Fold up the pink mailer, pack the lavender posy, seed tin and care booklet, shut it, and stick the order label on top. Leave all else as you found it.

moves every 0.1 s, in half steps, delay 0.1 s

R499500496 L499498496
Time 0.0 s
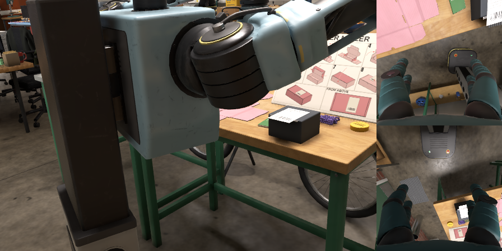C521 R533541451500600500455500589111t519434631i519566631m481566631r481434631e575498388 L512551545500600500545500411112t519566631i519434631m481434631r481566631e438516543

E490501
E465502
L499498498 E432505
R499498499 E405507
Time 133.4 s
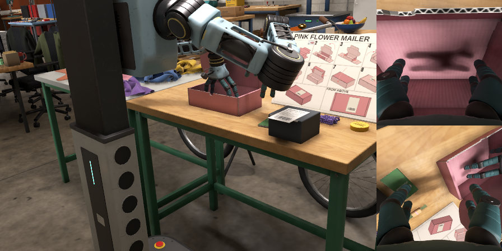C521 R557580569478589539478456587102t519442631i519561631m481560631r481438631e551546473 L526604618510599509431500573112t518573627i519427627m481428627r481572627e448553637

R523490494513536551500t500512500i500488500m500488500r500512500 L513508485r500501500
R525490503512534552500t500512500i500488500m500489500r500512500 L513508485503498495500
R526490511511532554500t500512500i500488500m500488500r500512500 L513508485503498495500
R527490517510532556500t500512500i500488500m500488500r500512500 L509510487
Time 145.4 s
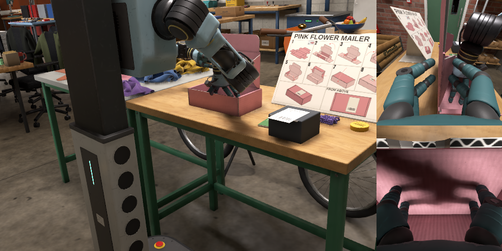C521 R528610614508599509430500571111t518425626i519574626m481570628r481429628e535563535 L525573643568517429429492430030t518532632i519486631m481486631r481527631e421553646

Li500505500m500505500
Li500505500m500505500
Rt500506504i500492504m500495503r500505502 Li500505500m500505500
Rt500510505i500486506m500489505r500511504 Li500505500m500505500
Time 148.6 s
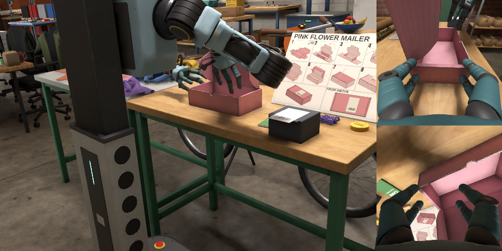C521 R535583580524594524472483595065t519459631i519541631m481539631r481462631e555552501 L501595639568534435431500428084t518550631i519450631m481450631r481550631e397553643

R627506399510580524500t500512500i500488500m500488500r500511500 L501518496
R642508426510582524500t500510500i500490500m500495500r500505500 L500514497
R655510450508582523500t500505500i500495500m500495500r500504500
R660518470508580523500i500497499m500496499r500504499
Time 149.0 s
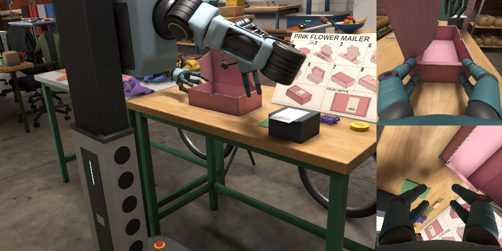C521 R556585566520596520518477596042t519471631i519529631m481530631r481471631e555545481 L501596638568534435431500428084t519550631i519450631m481450631r481550631e398554643

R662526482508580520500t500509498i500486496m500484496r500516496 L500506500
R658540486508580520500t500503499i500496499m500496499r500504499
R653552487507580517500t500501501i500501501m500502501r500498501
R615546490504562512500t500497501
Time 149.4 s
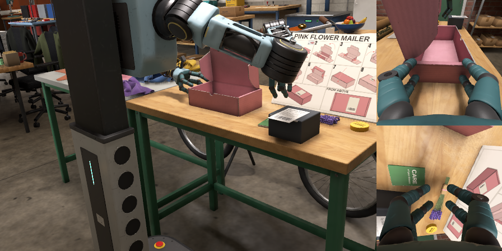C521 R582590564515598516559478577032t519475630i519523630m481522630r481478630e556545481 L501596638568533435431501428084t519550631i519450631m481450631r481550631e398554643

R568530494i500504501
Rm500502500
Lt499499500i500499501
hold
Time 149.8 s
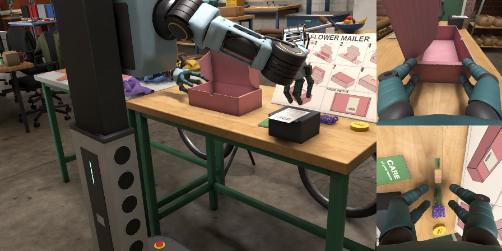C521 R590594563515598514572480567038t519473631i519527631m481527631r481473631e556546484 L501596638568533435431501428084t519550631i519450631m481450631r481550631e398554643

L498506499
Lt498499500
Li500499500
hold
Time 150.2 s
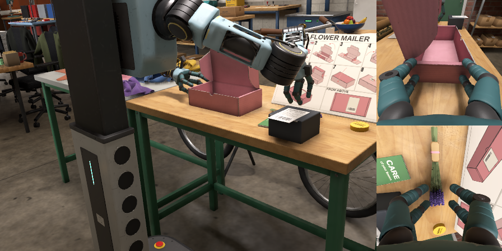C521 R590594563515598514572479567038t519473631i519527631m481527631r481473631e556546484 L501596638569533435431501427084t519550631i519450631m481450631r481550631e398554643

R499500502
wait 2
R500500500
hold
Li500498500
R491500509
R469500527
R445498547 Lt498499500
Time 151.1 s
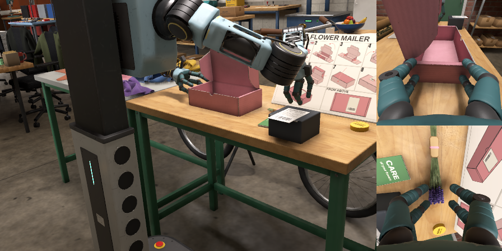C521 R590594564515598514572479567038t519473631i519527631m481527631r481473631e556547485 L501596638569533435431500427084t519550631i519450631m481450631r481550631e398554643

R429498560
R430498558 Lt498499499i500498499
R451500539
R473500520
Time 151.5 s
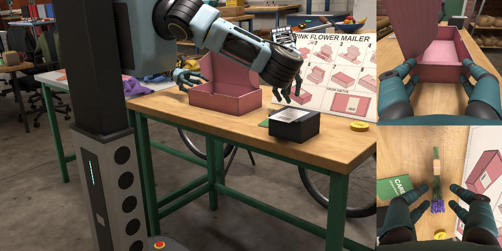C521 R580594572516598514571479567038t519473631i519527631m481527631r481473631e555550491 L501596638569533435431500427084t519550631i519450631m481450631r481550631e398554643

R491500506502500501500 Lt498499500
hold
R500500500 Lt498499501
R500502500
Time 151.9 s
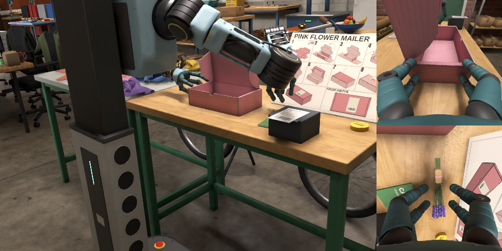C521 R578594574515598514572479567038t519473631i519527631m481527631r481473631e555551492 L501596638569533435431500427084t518550630i519450630m481450631r481550631e398554643

R507532505 Li500498501
R512570511t500502500i500498500m500498500r500502500
R514586512t500503499i500495499m500495499r500506499
R513578509t500502500i500498500m500498500r500503500
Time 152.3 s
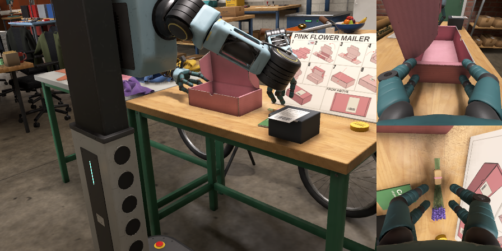C521 R579600575515598514572480567036t519474631i519527631m481526631r481474631e554553493 L501596638569533435431500427084t518550631i519450631m481450631r481550631e398554643

R510554507t500501500i500498500m500498500
R505532503t500504500i500494499m500494499r500506499
Rt500500501i500499500m500499500r500501500
R500506500t500503499i500495499m500495499r500506498
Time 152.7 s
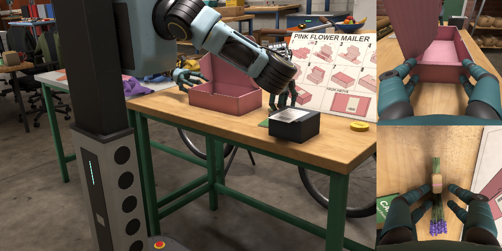C521 R580608576515598514572480567029t519477631i519522630m481522630r481479631e553555494 L501596638569533435432500427084t518550631i519450631m481450631r481550631e398554643

Rt500506499i500491498m500491498r500510498
Lt499500501
Rt500505499i500493498r500508498
Ri500495499m500493499 Li500498499
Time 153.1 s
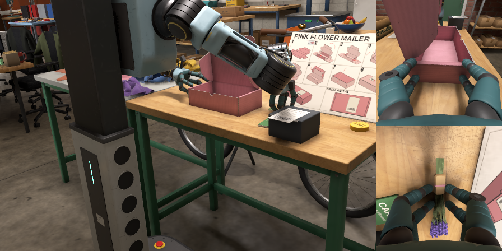C521 R580609576515598514572479567018t519483630i519517630m481518630r481483630e553555494 L501596638569533435431500427084t518550631i519450632m481450631r481550631e398554643

Rm500493499 Lt499501500
Rm500494498 Lt500497499i500504500m500505500r500494500
Rm500494498 Lt500494500i500511501m500511501r500488501
Lt500493500r500489500
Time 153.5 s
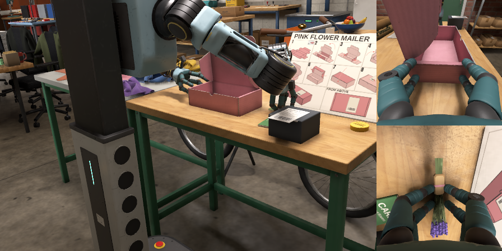C521 R580609576515598514572479567015t519484629i519516630m481518630r481483630e553555494 L501596638568533435431500428084t519550631i519450631m481452631r481548631e398554643

Lt499495500i500508501m500505500r500496500
R500494500 Lt499498500i500503500m500499500r500502500
R501480498 Lt499500500i500501500m500495499r500505500
R500452500t500499500i500498499m500496498r500506498 Li500501500r500506500
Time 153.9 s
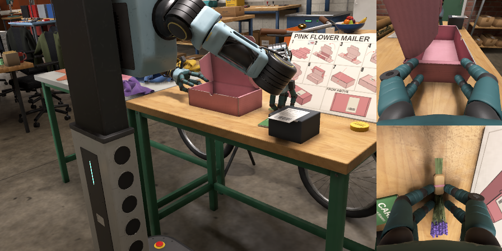C521 R580608576515598514572479567015t519484629i519515630m481518630r481483630e553555494 L501597638568533435431500427077t520547631i519454631m481458632r481541632e398554643

R500424497t500499501i500500499m500497499r500505499 Lt499501500i500499500m500495500
R498428499 Lr500504500
R498452499i500499500m500496499 Li500498500m500497500
Rt500501500i500497500m500494499r500507498 Lr500502500
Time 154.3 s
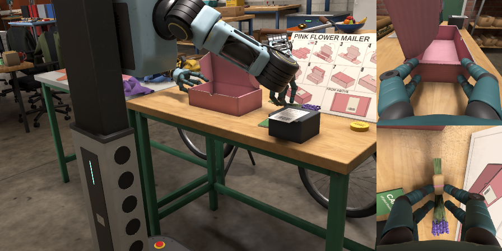C521 R580598576515598514572479567017t519483630i519516629m481518630r481482630e555552494 L501597638568533435431500427078t520547631i519454631m481453632r481547632e398554643

Rt500500499i500499500m500496499r500505498 Lt499502500i500498500
hold
Rt500499500 Lm500499500r500501500
Li500497500
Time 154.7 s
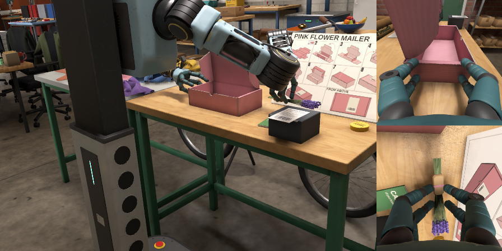C521 R580597576515598514572479567016t519483629i519516629m481518630r481482630e555552494 L501597638568533435431500427078t520548631i519454631m481452632r481548632e398554643

hold
R500500497t500501500
Ri500498499m500495498r500506498
Rt500502499i500497499m500494498r500507498
R501498498t500499500i500499500m500497499r500505499
hold
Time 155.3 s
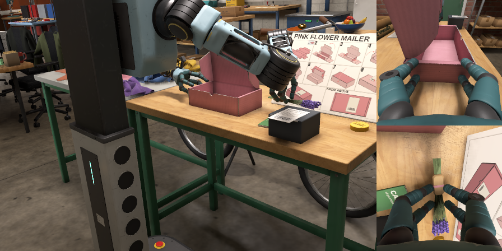C521 R580597576515598514572479567016t519483629i519515629m481518630r481483630e555552494 L501597638568533435431500427078t520547631i519454631m481452632r481548632e398554643

hold
R498500499 L498500499500500500500
Rt500501500
hold
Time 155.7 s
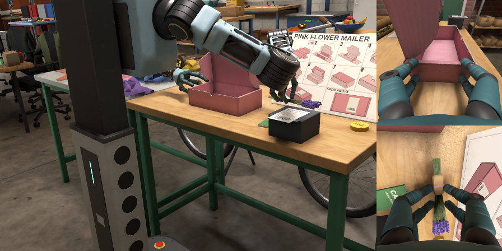C521 R580597576515598514572479567017t519482630i519515629m481518630r481484630e555552494 L501597638568533435431500427078t520548631i519453631m481452632r481548632e398554643

Rt500502500i500498500m500496499r500504499
Rt500502500
Rt500503500i500497499m500496499r500504499
Rt500500501i500501502m500501502r500499502
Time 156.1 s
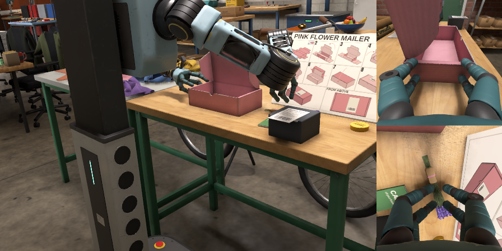C521 R580597576515598514572479567012t519484630i519513629m481513629r481489629e555552494 L501597638568533435431500427079t519548631i519452631m481452632r481548632e398554643

Rt500502501i500500502m500500502r500500502
Rt500502501i500500502m500500502r500501502
Rt500503501i500497501m500497501r500503501
Rt500504500i500496500m500496500r500504500
Rt500505500i500495500m500495500r500505500
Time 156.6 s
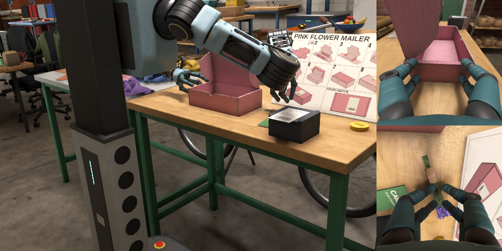C521 R580597576515598514572479567009t519487631i519512631m481512631r481490631e555552494 L501597638568533435431499427080t519548631i519452631m481452632r481548632e398554643

Rt500505500i500495500m500495500r500505500
Rt500498500i500503500m500503500r500497500
R497506500494490505500t500483500i500518500m500517500r500480500 L501502498
R498514503486476510500t500482500m500518500 L502504497504500501500
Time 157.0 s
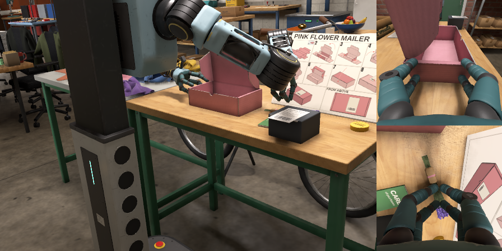C521 R580597576515598514572479567004t519489631i519510631m481510631r481492631e555552494 L501597638568533435431499427080t519548631i519452631m481452632r481548632e398554643

R497520505480464515500r500484500 L502506497
R497524505477460518500
R498518503484468516500
R499510502490480510500
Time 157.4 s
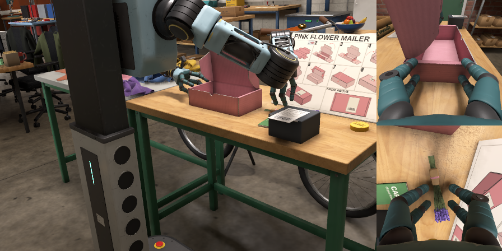C521 R580600577505600506559492580037t519473631i519526631m481526631r481474631e556552501 L501597638568534435431500427080t520549631i519452631m481452632r481548632e398554643

hold
hold
hold
hold
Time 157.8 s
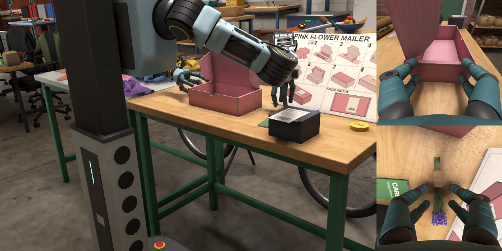C521 R579601577502600503555497584037t519473631i519527631m481527631r481473631e556552502 L502597638568534435431500427080t520549631i519452631m481452632r481548632e398554643

R502520497500496500500
R502538497500494500500t500501500i500499500m500499500r500502500
R501548496500494500500t500504499i500494498m500493498r500507498
R500544497t500505500i500495500m500495500r500505500
R500532497t500502499i500496499m500496499r500504499
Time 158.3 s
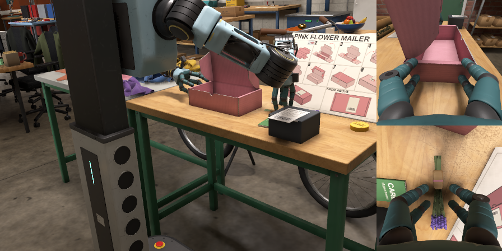C521 R580606577502600503552497585033t519475631i519524630m481524631r481476631e555553502 L502597638568534435431500427080t520549631i519452631m481452632r481548632e398554643

Rt500505499i500492498m500492498r500508498
R500508500t500501500i500499500m500499500r500502500
Rt500504500i500495499m500495499r500506499
Rt500506499i500492498m500491498r500509498
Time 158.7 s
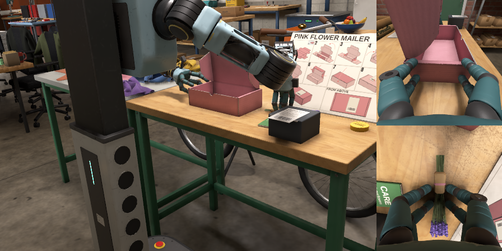C521 R580609577502600503552497585024t519479630i519519630m481520630r481481630e554554503 L501597638568534435431500427080t520548631i519452631m481452632r481548632e398554643

Rt500507498i500491497m500489497r500510497
R501502498t500507498i500491497m500488496r500511496
R501496498t500504499i500493498m500490497
R501486498m500490497
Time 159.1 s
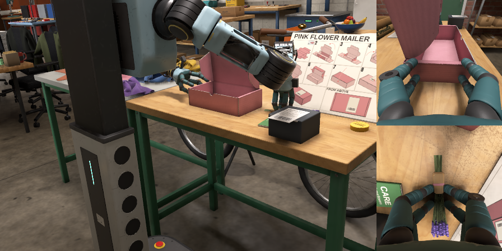C521 R580609577502600503552497585014t519484629i519514628m481517630r481482630e554554503 L501597638568534435431500428080t520548631i519452631m481452632r481548632e398554643

R501472498r500511497
R498458499
R498442499t500500501i500498500m500494498r500508498
R500434497
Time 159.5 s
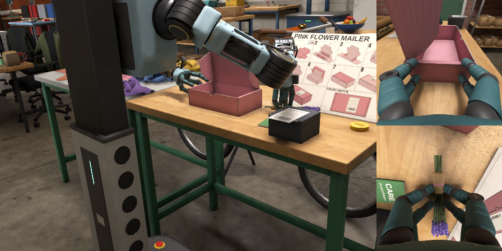C521 R580604577502600503552496585014t519484629i519514629m481517630r481482630e555552502 L502597638568534435431500427080t520549631i519452631m481452632r481548632e398554643

R501448498t500501500
R501468498
Rr500508498
hold
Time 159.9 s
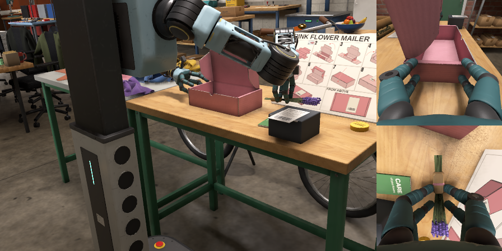C521 R580597577502600503552496585015t519484630i519515629m481518630r481482630e556550502 L502597638568534435431500427080t520549631i519452631m481452632r481548632e398554643

Ri500497499
hold
R479484492505504496500
R442454479514514488500
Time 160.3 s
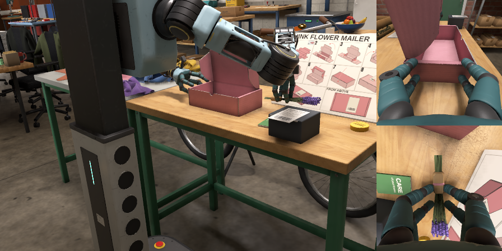C521 R579597577502600503552496585015t519484630i519515629m481518630r481482631e556550502 L502597638568534435431500427080t520549631i519452631m481452632r481548632e398554643

R402432463521524481500
R376426447528532478500r500509497
R360440453528532478500t500502499i500495498m500492498r500510497
R353460473526528484500t500503499i500494498m500491497r500511496
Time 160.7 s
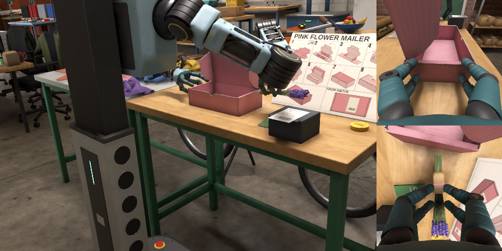C521 R563586570515598515562478575014t519484630i519515629m481518630r481482631e554550488 L501597638568534435431500428080t520548631i519452631m481452632r481548632e398554643

R354476513520520489500i500493498m500490497r500512496e484532523
R363488556t500503499e484550589
R374494593506506499500i500494498e490542637 L501506498502500501500
R384498614t500502499i500496498m500492497r500510496e498512663
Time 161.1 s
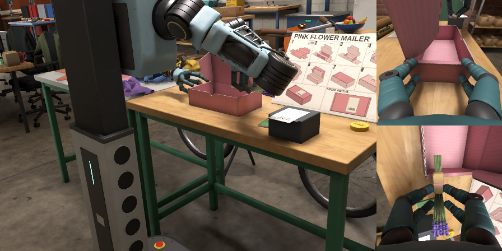C521 R541584576522595521568469567013t519484630i519514629m481517630r481482631e552557496 L501597638568534435431500428080t520548631i519452631m481452632r481548632e399554643

R396500627t500501500i500498499m500494498r500508497e502478668
R410502635t500502499i500496498m500492497r500510496e490470664
R431512640t500503499i500494498m500491497r500511496
R453530643m500490497r500512496
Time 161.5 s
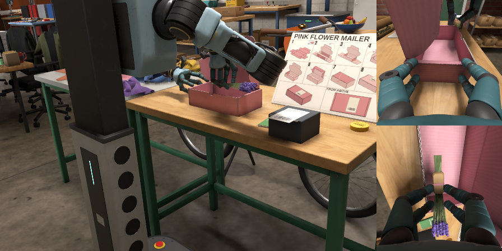C521 R526584597522595521568470567014t519484629i519514629m481518630r481482630e551554523 L502597638568534435431500427080t520549631i519453631m481452632r481548632e399554643

R484560631
R518592607
R535606576
R532602542
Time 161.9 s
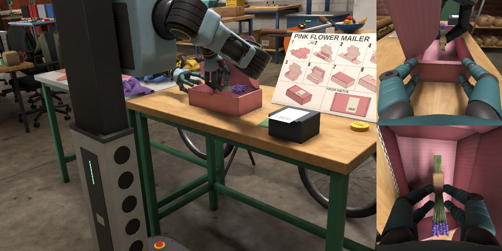C521 R525596616522595520568470567014t519484629i519514629m481517630r481482630e543555536 L502597638568534435431500427080t520549631i519453631m481452632r481548632e399554643

R520580517
R510558502
R506536499t500502499i500497499m500495498r500506498
Rt500501500i500501500m500501500r500501500
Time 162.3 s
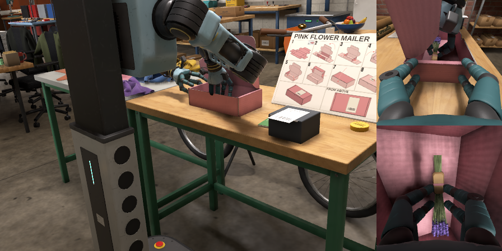C521 R528607619522595521568470567014t519484629i519514629m481518630r481482630e541557535 L502597638568534435431500427080t520549631i519453631m481452632r481548632e398554643

Rt500498500i500502500m500502500r500498500
Rt500495500i500504500m500504500r500496500
Ri500503500r500495500
hold
